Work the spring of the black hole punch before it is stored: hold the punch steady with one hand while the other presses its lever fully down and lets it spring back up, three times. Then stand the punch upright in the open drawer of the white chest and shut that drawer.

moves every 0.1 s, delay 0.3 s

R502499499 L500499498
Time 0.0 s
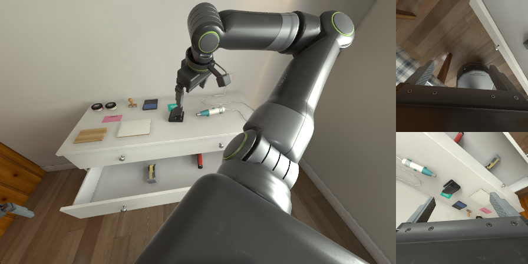C545 R496560356482590539436520426110e578517344 L349632268501600499559500580110e398604220

hold
R501500500500502501500
R499500502500504504500 L501500499
R496499505500507506500
R494500509499509508500e498509506
R493501510498512510500e496515510
R490501512498515513500e495518511
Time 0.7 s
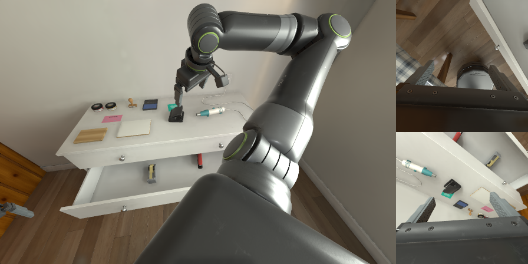C545 R495560357480589540430516430110e578518345 L349632268501600499559500580110e398604221

R489501515497517514500e495519511
R488502517496520516500e494523512
R487503519495522518500e493526513
R487503520494524520500e492528514
R486504521493526521500
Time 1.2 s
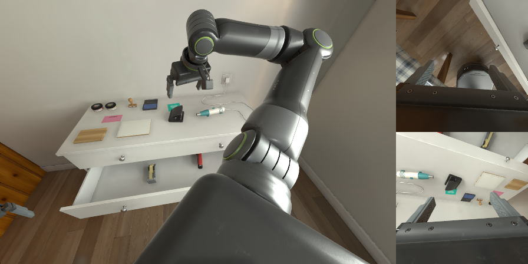C545 R488562366471586543411492455110e575528351 L349632268501600499559500580110e398604221

R486506523492527523500
R486508525491529524500
R487509524489530524500
R487511525488530525500
R488514525487531526500
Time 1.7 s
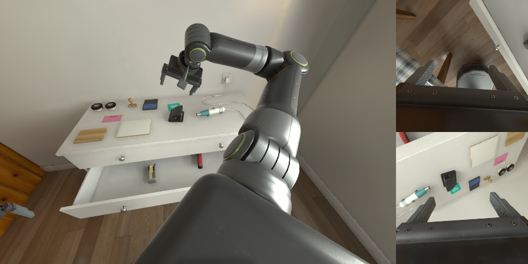C545 R479565379460578548413451506110e571543357 L349632268501600499559500580110e398604221

R489516524486532526500
R490518523486532526500
R491520522486531525500
R493521520486531525500
R494523518486530524500
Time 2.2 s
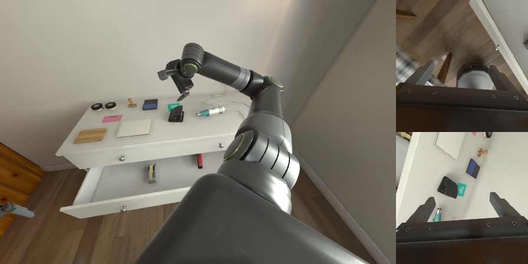C545 R472574394454570555466429561110e564564360 L349632268501600499559500580110e398604220

R494524516486529523500
R495524514487528522500
R496524512488526521500
R497525509489524520500
R498523507490523518500
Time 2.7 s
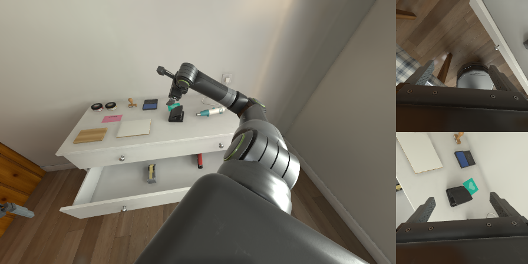C545 R468587405458565563537449578110e556584358 L349632268501600499559500580110e398604220

R499522505491521516500
R498520504492518514500
R499518503494516512500
R499515501495513511500
R499512500496511509500
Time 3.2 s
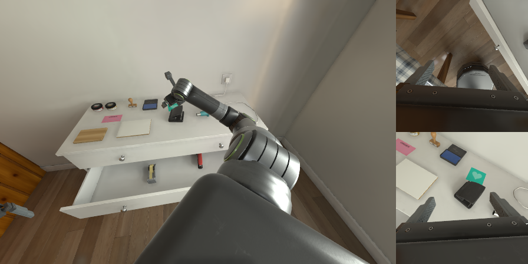C545 R467601409463564567578483560110e550597353 L349632268501600499559500580110e398604220

R500508500497508506500
R500506499498505504500
R500503499499503502500
hold
hold
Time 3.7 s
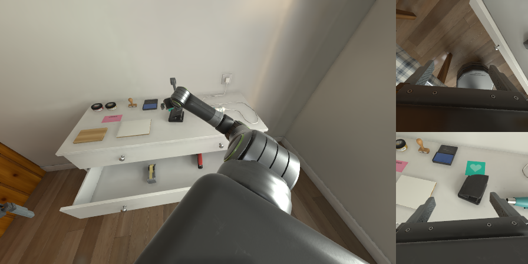C545 R466607410466564569590499544110e547603349 L349632268501600499559500580110e398604220

R501498498500500500500
hold
R501500499 L501499499501501500460
R500503500500502500500 L502498502502503500460
R500507501500504500500 L505497507503506500460
R499514504500507500500 L510495515506510499500
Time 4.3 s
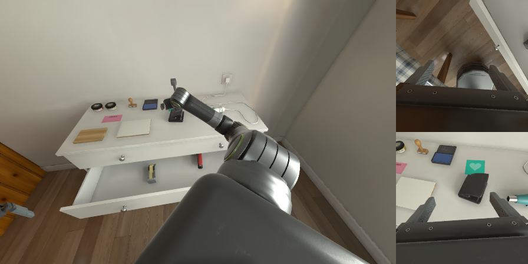C545 R466608411467564569590500543110e546604349 L349632268501600500560500580110e398604220

R498521506500510500500 L514493522509515498500
R498527508500513500500 L517491527511519499460
R498531508501515500500 L519489530512520500460
R498533508501516500500 L522486530513520501460
R498532508500516500500 L523484530515521501460
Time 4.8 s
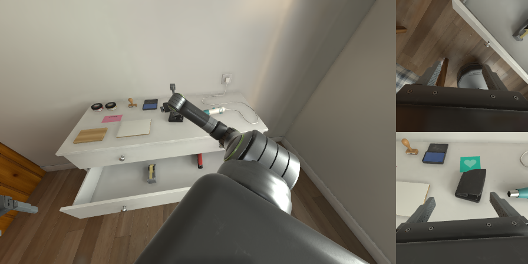C545 R465618414478565573596500528110e537612344 L355629278504599512577489563069e400605223

R498527507500513500500 L524483529515521502460
R498522505501511500500 L525482529515520502500
R499515503501508500500 L526481529515520502500
R500508501500504500500 L525481528515520503500
R500502500 L525481528515520503500
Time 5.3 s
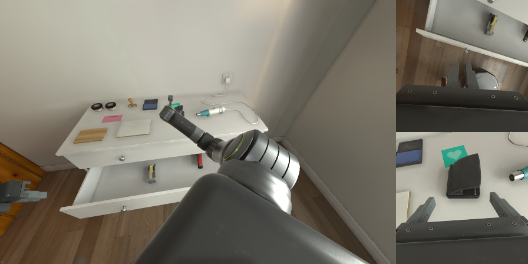C545 R464635419499564576600500502110e523619337 L368621295511593536595480524000e405606227

L526481528515520502500
L526481527515520502500
L526481527515520502500
L526480527515520502500
L525481526515519502500
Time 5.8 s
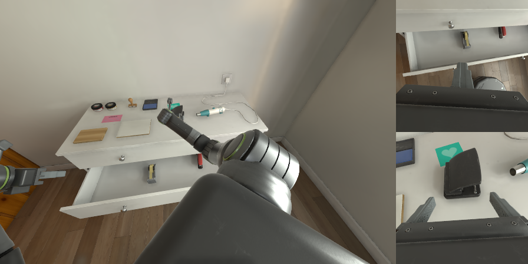C545 R464637420501564576600500498110e521619336 L382611311524581554597484481000e408605233

L522483523514517502500
R501499498 L519485518511514502500
L514489512508510502500
L509493507505506501500
L504497502503503500500
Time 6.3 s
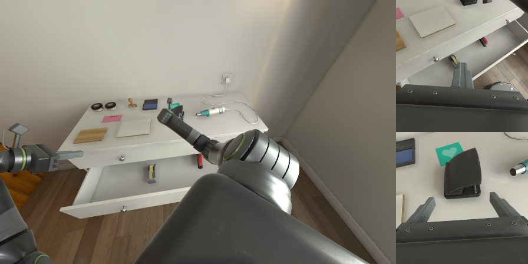C545 R464637420501565576600500498110e521619336 L394602325542567562584496446000e411601240

hold
hold
hold
L501499498
hold
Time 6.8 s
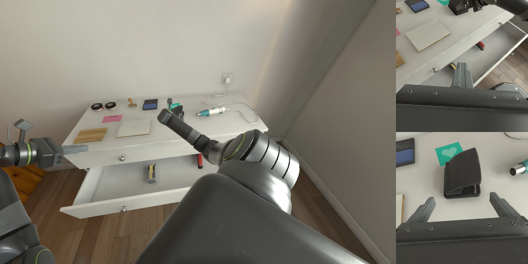C545 R464637419501565576600500498110e521619336 L397600328545564562581500441000e411600241

R501498499 L501498497
R501497498 L501498497
L501499497
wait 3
R500502502
R500506506
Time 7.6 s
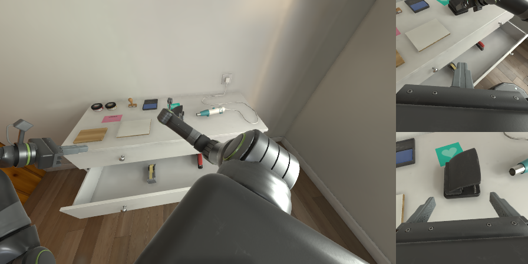C545 R464637419501565576600500498110e521619336 L397600327545564562581500441000e411600241

R500511511
R499514514
R499514513
R500512511501500501500
R500510510
R501509509
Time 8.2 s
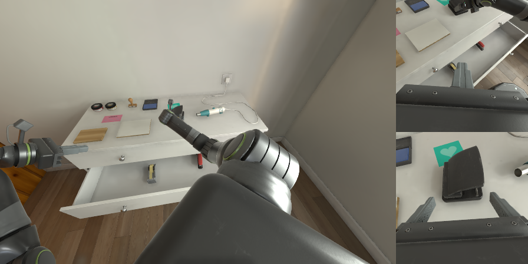C545 R464643425502565576600500498110e519618337 L397600327545564562581500441000e411600241

R501508509
R500508509
R500506507
R500503503
R501501500
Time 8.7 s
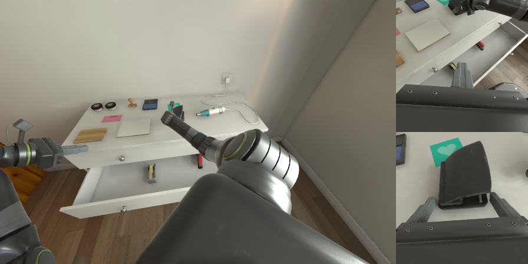C545 R464649432501564577600501498110e516616339 L397600327545564562581500441000e411600241

R501499499
hold
R500498499500500500460
R500498499500500500460
R500498498500500500460
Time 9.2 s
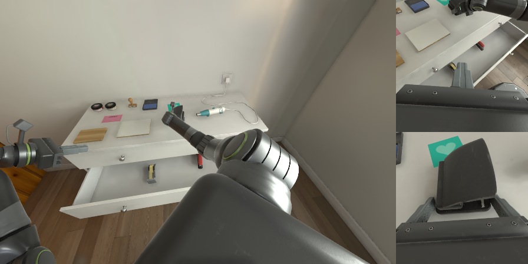C545 R464651434501564577600501498110e516615339 L397600327545564562581500441000e411600241

R501498498
R500498498500500500490
R501498498500500500490
R501498498500500500490
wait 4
R500495498
R500491498
R500483498501499500500
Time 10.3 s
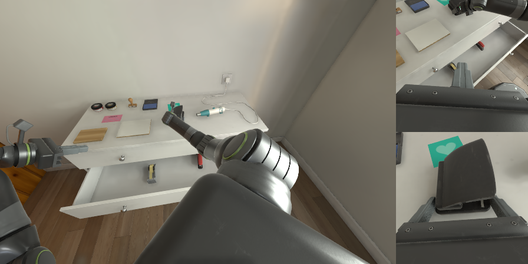C545 R464651434501564577600501498105e516615339 L397600327545564562581500441000e411600241

R498478495501498500500
R493479486501495499500
R487483477501491500500
R481489468501487500500
R476493461501484500500
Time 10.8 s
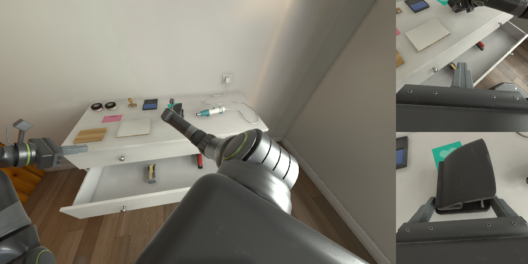C545 R462644431498565576600500502105e518615339 L397600327545564562581500441000e411600241

R474496457501483500500
R474496456501483500500
R474496456500482501500
R473497455500482501500
R473497455501482500500
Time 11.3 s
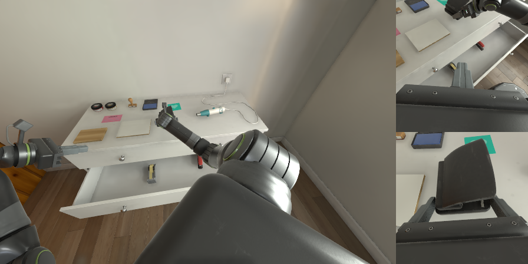C545 R448641408474564572594499534105e521624330 L397600327545564562581500441000e411600241

R473496455501482500500
R473495454500482501500
R474496454500482501500
R474497454501483501500
R474496454501483501500
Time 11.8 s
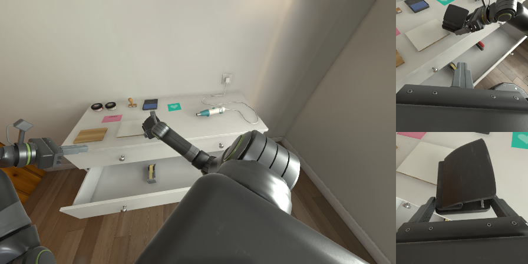C545 R434641386453565560579500562105e519631318 L397600327545564562581500441000e411600241

R475496454500482501500 L502502500
R475497454500482501500 L504505503
R475497454500482501500 L506511506
R476496453500482500500 L508516509
R476496453500482500500 L510520513
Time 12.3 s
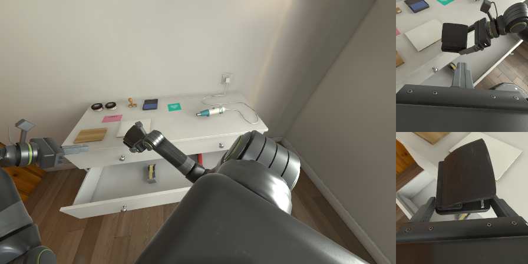C545 R420640362435564541553500585105e513635305 L398601329545564562581500441000e412600242

R476496454500483501500 L511522514
R478496457500484501500 L511521513
R481496461500485501500 L509518511499499501500
R486497471500489501500 L507512507
R492498482500493501500 L505507504
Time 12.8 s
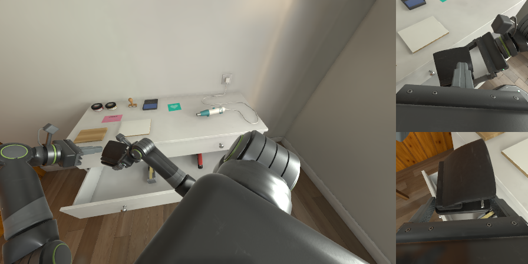C545 R407639337426565517523500597105e503635292 L403613336545564562581500441000e418602245

R497498491
hold
hold
hold
L501503498
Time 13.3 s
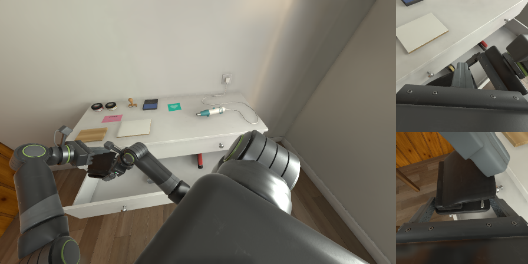C545 R402639329424565508511500599105e500634288 L405617339544565562581500442000e421602246

L501508498501500500500
R500498499500500501500 L501512499
L501514500
L501514501
L501515501
L501515500
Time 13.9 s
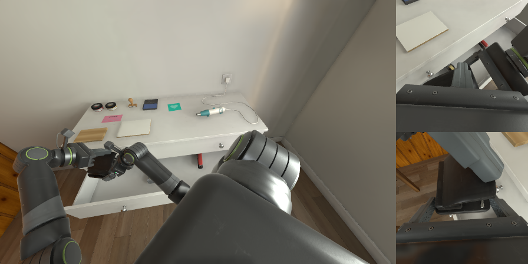C545 R402639329424564508511500599105e500634288 L405621339544564563581500442000e421604246

L501514499
L501511499499500500500
L501509499
hold
hold
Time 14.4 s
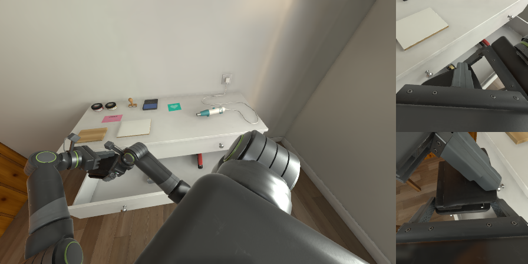C545 R402640329425565507511502599105e500634288 L405627341545563563581501442000e422604246

hold
L501501495
L501497494
L501491494
L501486493
